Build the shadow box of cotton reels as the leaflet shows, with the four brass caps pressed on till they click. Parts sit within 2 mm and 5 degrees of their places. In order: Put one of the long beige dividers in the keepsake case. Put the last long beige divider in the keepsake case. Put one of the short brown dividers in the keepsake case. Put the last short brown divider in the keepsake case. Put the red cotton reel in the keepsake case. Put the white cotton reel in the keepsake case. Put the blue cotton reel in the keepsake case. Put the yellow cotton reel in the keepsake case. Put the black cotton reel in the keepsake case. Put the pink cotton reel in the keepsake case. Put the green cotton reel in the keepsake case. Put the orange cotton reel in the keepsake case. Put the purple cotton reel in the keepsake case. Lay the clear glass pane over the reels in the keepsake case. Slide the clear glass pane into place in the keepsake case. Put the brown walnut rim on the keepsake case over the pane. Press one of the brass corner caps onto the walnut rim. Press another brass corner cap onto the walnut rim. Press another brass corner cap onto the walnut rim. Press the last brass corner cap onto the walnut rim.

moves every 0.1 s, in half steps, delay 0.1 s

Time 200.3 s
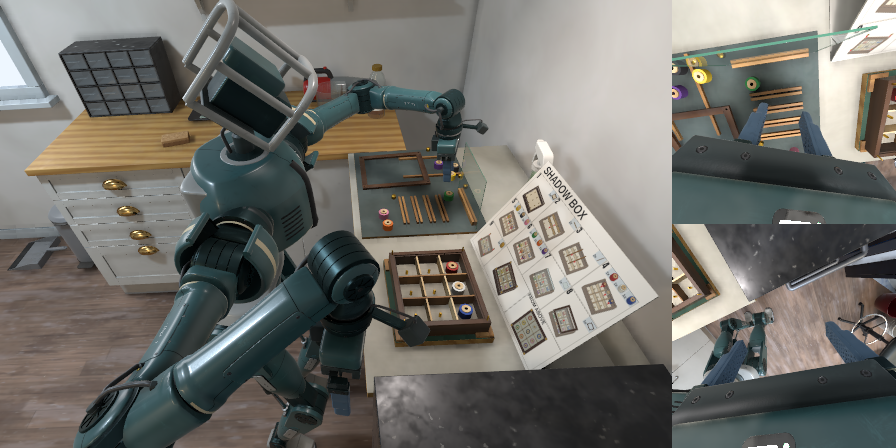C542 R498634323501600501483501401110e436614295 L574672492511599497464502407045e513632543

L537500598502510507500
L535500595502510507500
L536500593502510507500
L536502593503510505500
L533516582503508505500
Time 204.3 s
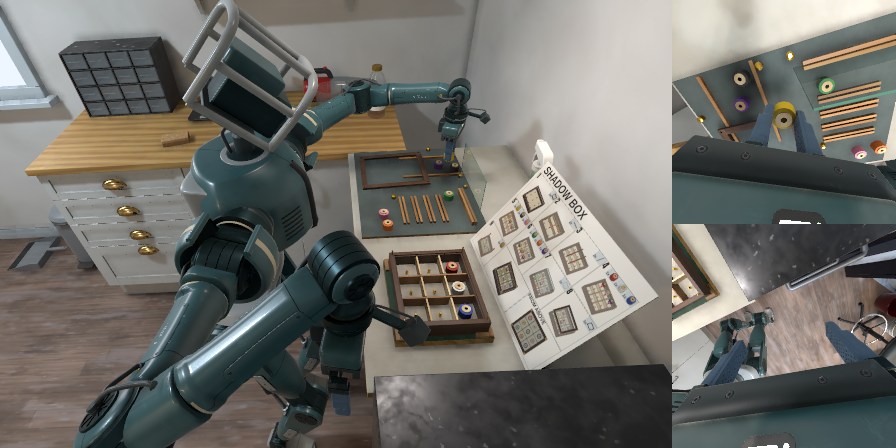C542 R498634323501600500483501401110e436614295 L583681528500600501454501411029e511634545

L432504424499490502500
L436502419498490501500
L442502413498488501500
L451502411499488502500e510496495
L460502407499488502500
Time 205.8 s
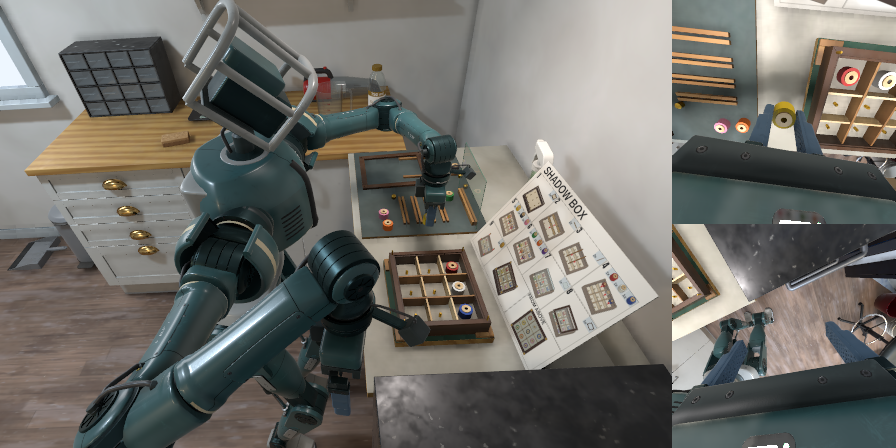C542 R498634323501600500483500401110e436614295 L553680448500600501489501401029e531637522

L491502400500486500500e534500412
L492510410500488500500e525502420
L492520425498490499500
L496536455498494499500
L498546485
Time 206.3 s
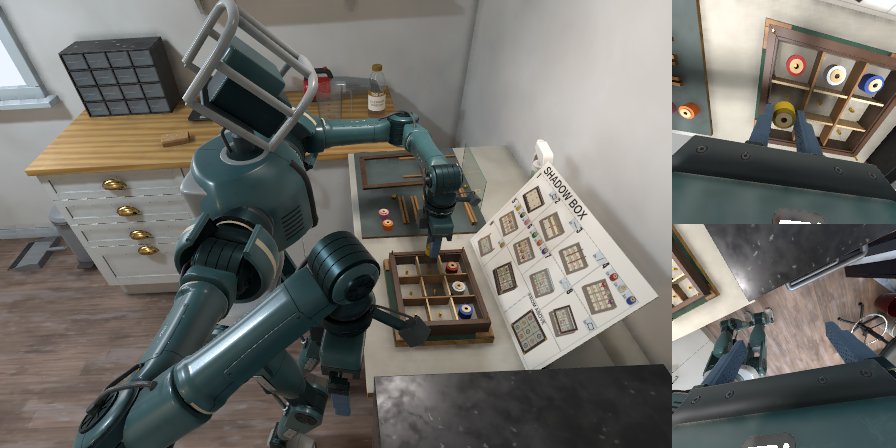C542 R498634323501600500483501401110e436614295 L551684424500600500501500400029e539637499

L500538500
L501524502
hold
hold
hold
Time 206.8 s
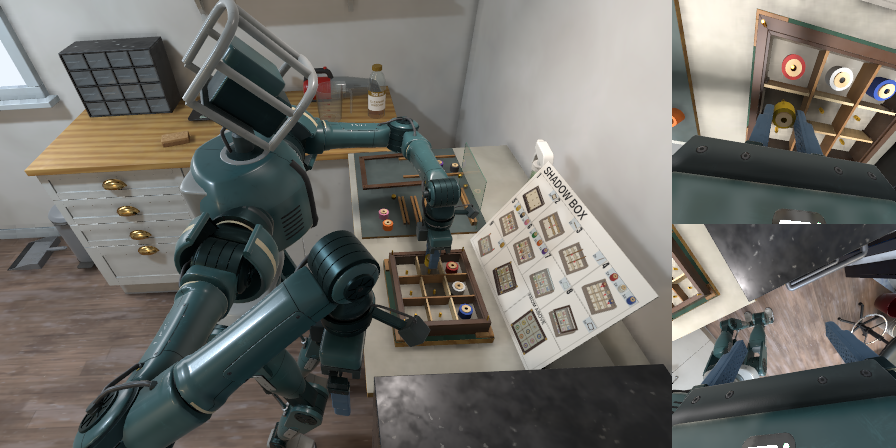C542 R498634323501600500483501401110e436614295 L551691424500600500501500400029e539641498

hold
hold
L498500501
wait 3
L500508500
L502518501501498498500
L502522501
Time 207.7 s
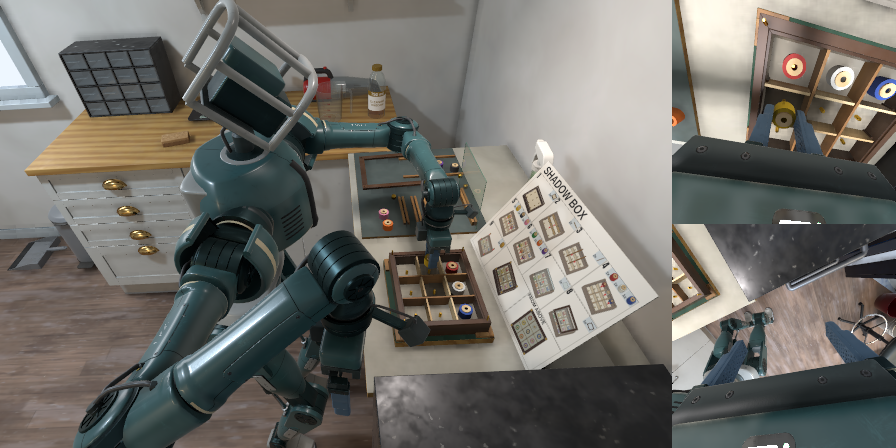C542 R498634323501600500483501401110e436614295 L550691424500600500501500400029e539641498

L500524500
L500522500
L500520500
L502516501
L500512500
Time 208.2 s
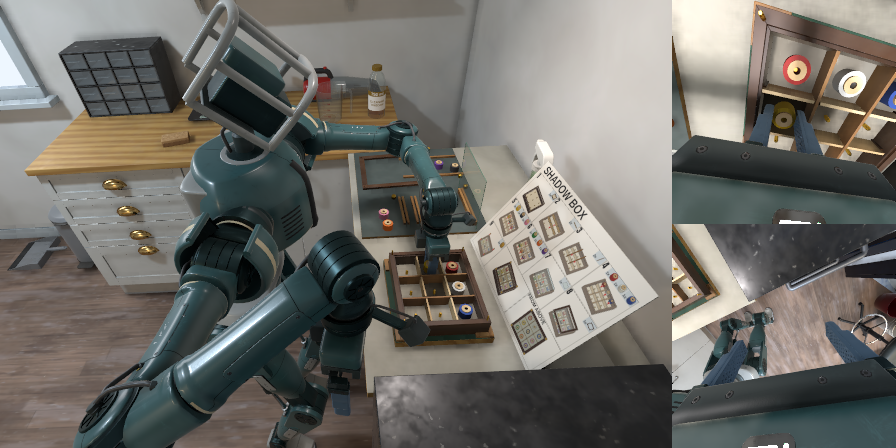C542 R498634323501600500483501401110e436614295 L551698424500600500502500400029e538644498

L500508500
hold
hold
L500500500500500500510
L500500500500500500507
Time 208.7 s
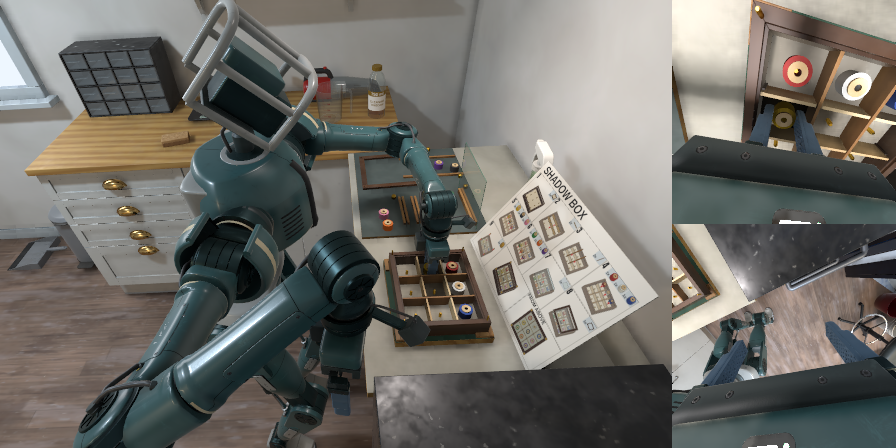C542 R498634323501600500483501401110e436614295 L551699424500600500502500400029e538645498

hold
hold
L500498500
L500488500
L500474500
L501458502
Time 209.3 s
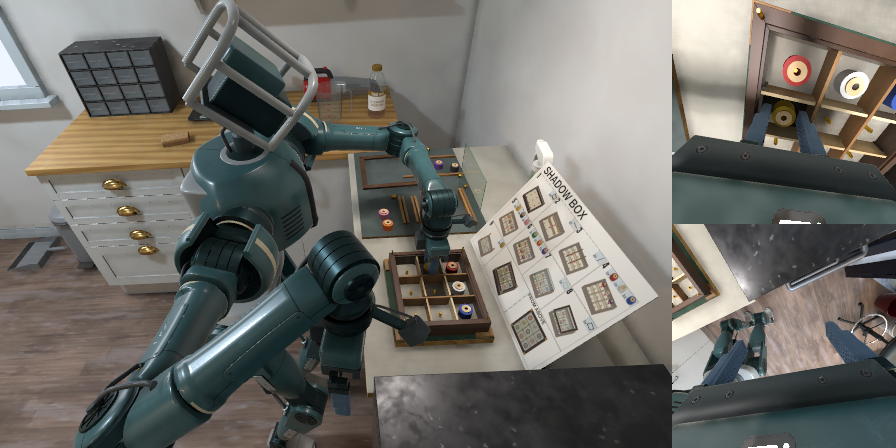C542 R498634323501600500483501401110e436614295 L551698424500600500502500400036e538645498

L503444511
L508448544499504498500
L515460577499508496500
L519478595499508496500
L521490602499508496509
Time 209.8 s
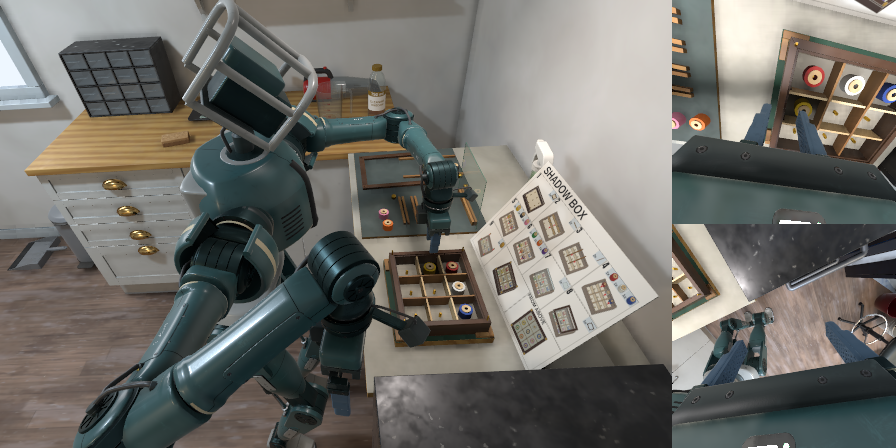C542 R498634323501600501483501401110e436614295 L553685436503600499498499400036e537639507

L522498604499508496500
L522500604501508496500
L523502602501508496500
L527500603499508496500
L530500604499508496500
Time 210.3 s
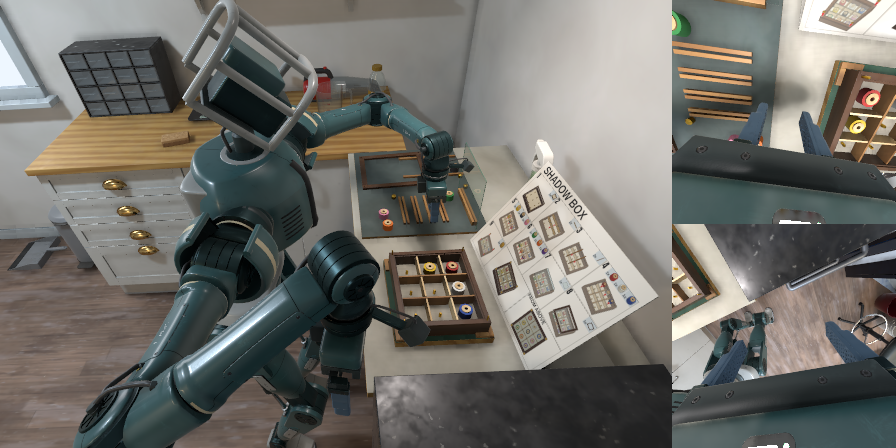C542 R498634323501600501483501401110e436614295 L559685465507600498490499401045e524637531

L533500603499508496500
L534500599499508496500
L536500600500508494500
L540500601500508494500
L543500598501508496500e466488526
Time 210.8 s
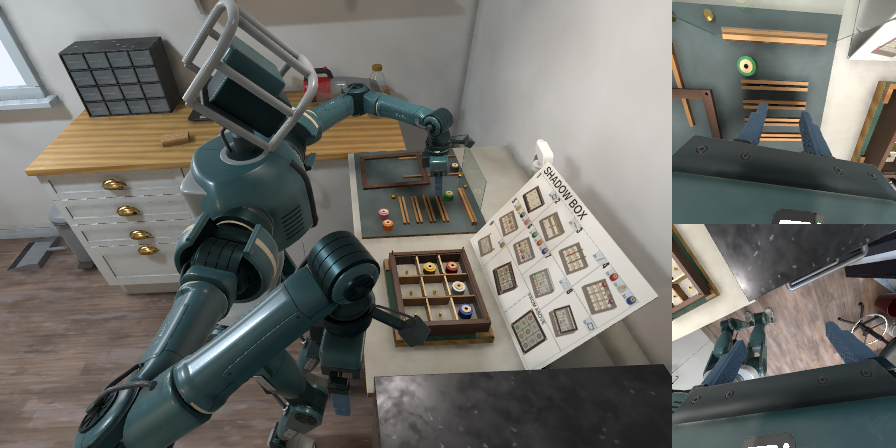C542 R498634323501600501483501401110e436614295 L569685493512599496482499402045e509636546

L545500596501508496500
L548498595500508494500
L548500595500508494500
L550500593500508494500
L550500593499508496500
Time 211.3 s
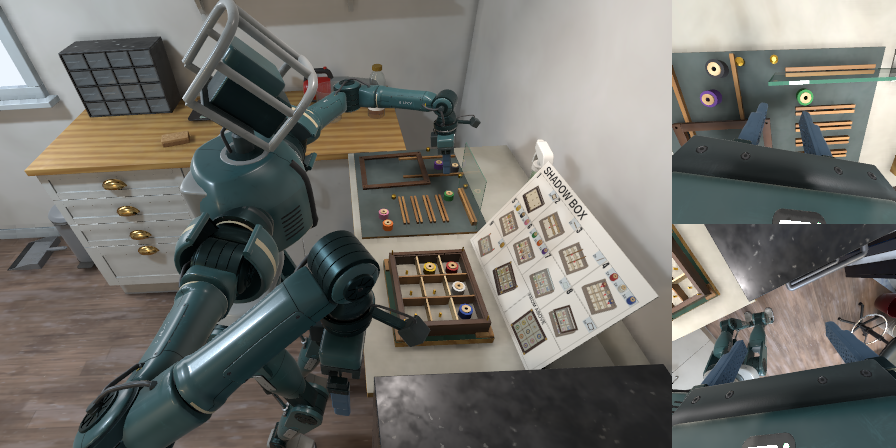C542 R498634323501600501483501401110e436614295 L580685518515599495475499403045e503634550

L549502591499508496500
L548510587502508494500
L543522577502506494500
L529536552501504496500
L517544528
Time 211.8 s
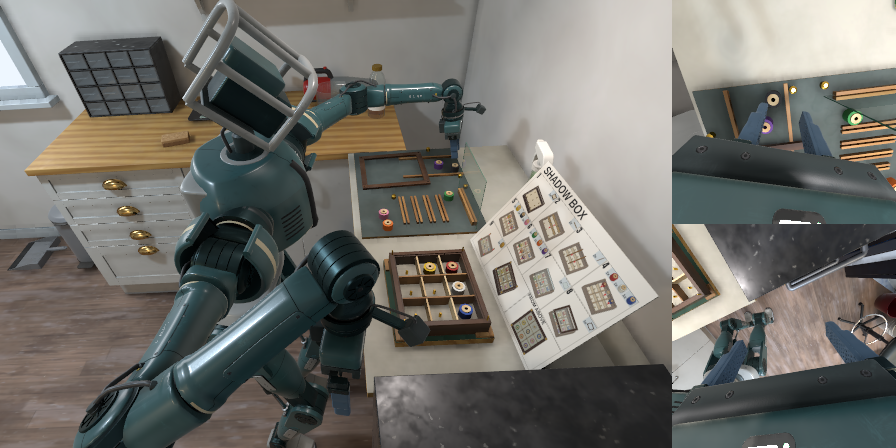C542 R498634323501600500483501401110e436614295 L594688544519598493468500405045e508635547

L509536511
L503524503
L501512498
hold
hold
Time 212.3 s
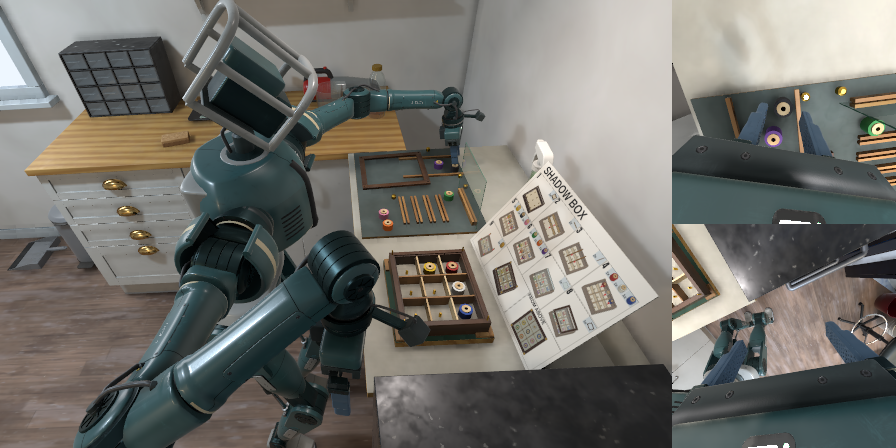C542 R498634323501600501483501401110e436614295 L595695546519598494467500405045e510638546

hold
L500510500
L500520500
L500532500
L500536500
L500532500
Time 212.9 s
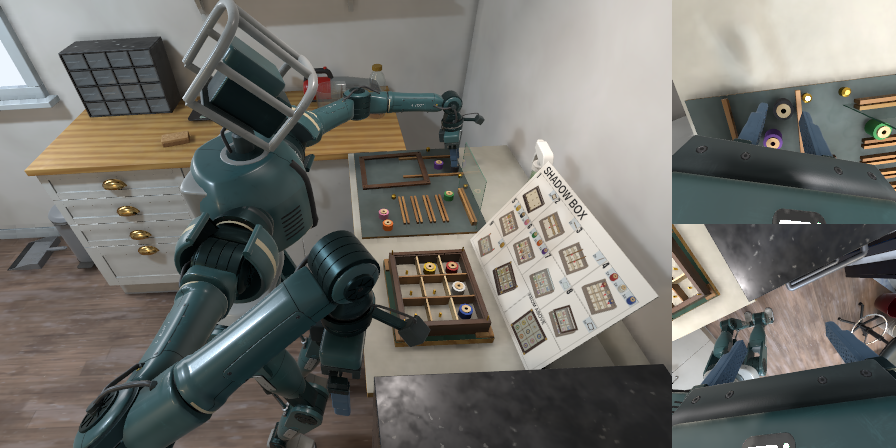C542 R498634323501600500483501401110e436614295 L595699546519598494467500405045e510639545

L500520500
L499510502
hold
hold
L501498498500502500460
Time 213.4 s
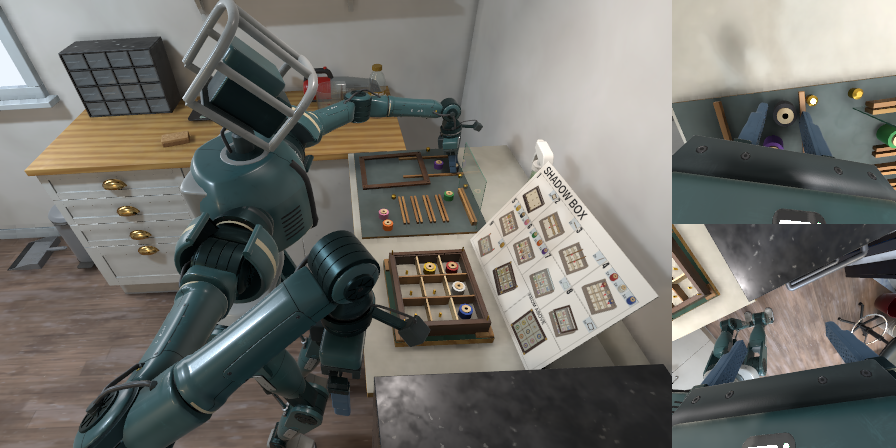C542 R498634323501600500483501401110e436614295 L595704546519598494467500405045e510641545

L500498500500502500460
L500500500500500500460
L500500500500498500465
hold
hold
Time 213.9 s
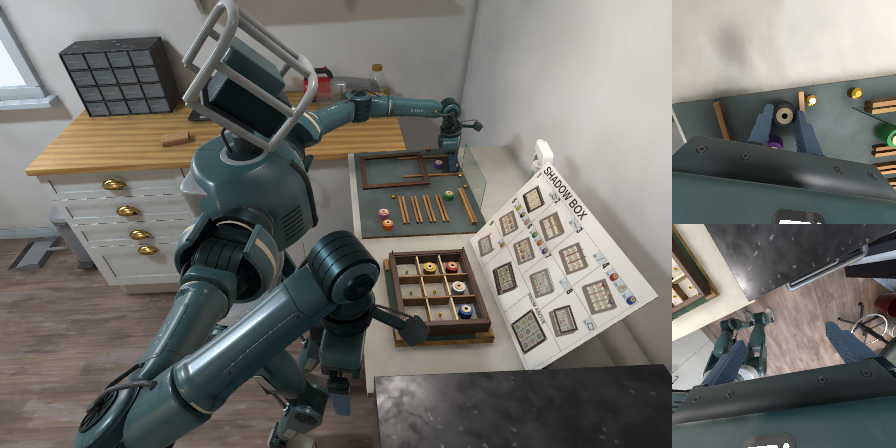C542 R498634323501600500483501401110e436614295 L595704546519598494467500406030e510641545

L500498500
L500490500
L500476500
L499454498
L495436490
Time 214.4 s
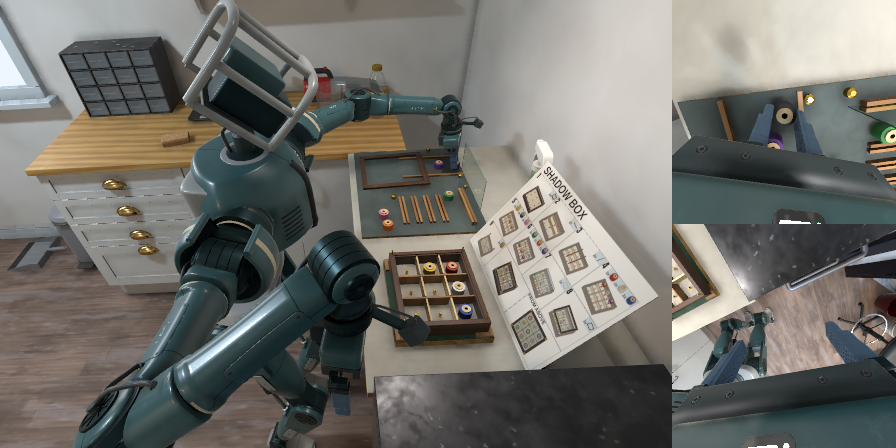C542 R498634323501600500483501401110e436614295 L595700546519598494467500405030e510640545

L485428471
L476430447500496500500e478470519
L466452428499494502500e474478518
L460476416498494501500
L457492411499494502500
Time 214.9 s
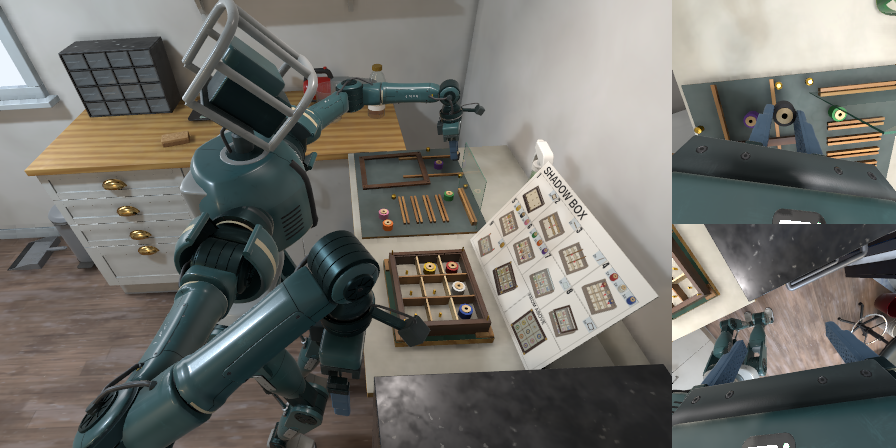C542 R497634323501600500483501401110e436614295 L589684533520598495470501405030e505634549

L458500407499494502500
L457502404498494501500
L456502406498494501500
L457502409500494500500
L459502405500492500500
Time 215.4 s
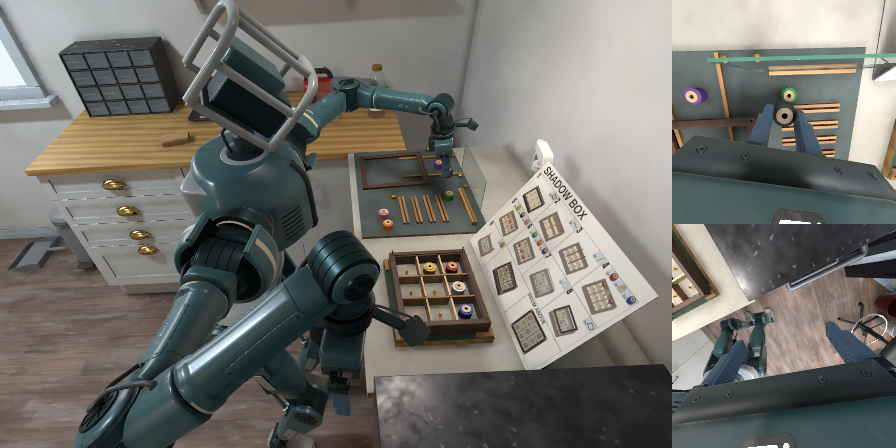C542 R498634323501600500483501401110e436614295 L577683507520598495476500403030e503634551

L461500404499492502500
L463500404499494502500
L465500405500494500500e539500472
L467500403500494500500
L469500404499494502500
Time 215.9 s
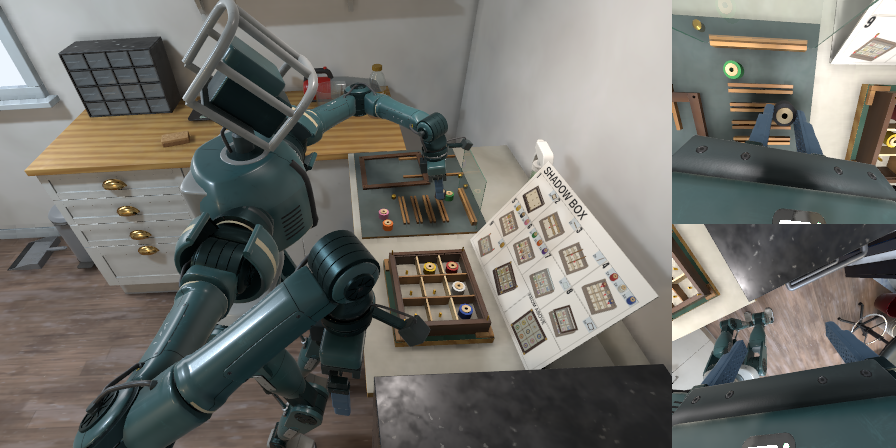C542 R498634323501600500483501401110e436614295 L567683481521598497483501401030e511635545

L470502402498492501500
L472500402498492499500
L474500401500494500500
L477500400500494500500
L479500400500492500500
